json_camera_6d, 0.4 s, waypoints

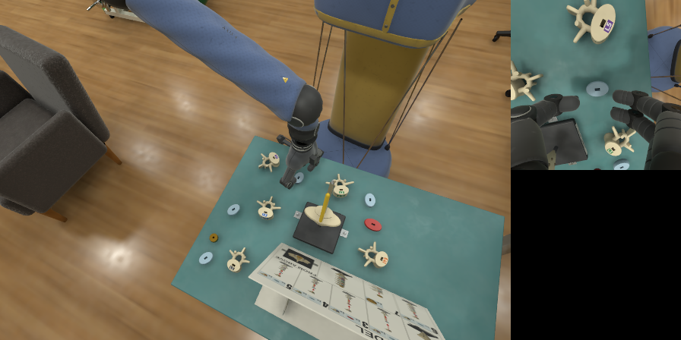R 149 14 919, 11 48 87, 68 -68 29, 48, tips 0 -36 158, 15 34 160, -15 34 160. Base. Camera 871, -11 -48 -87
{"arm": {"position": [0.149, 0.014, 0.919], "rotation": [-0.725, -0.561, 0.399, 0.680, -0.675, 0.287], "gripper": 0.048, "thumb": [0.000, -0.036, 0.158], "index": [0.015, 0.034, 0.160], "middle": [-0.015, 0.034, 0.160]}, "base": [0.000, 0.000, 0.000]}

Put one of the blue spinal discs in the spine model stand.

{"arm": {"position": [0.156, 0.036, 0.958], "rotation": [-0.719, -0.566, 0.402, 0.686, -0.671, 0.281], "gripper": 0.049, "thumb": [0.000, -0.036, 0.158], "index": [0.015, 0.035, 0.160], "middle": [-0.015, 0.035, 0.160]}, "base": [0.000, 0.000, 0.000]}
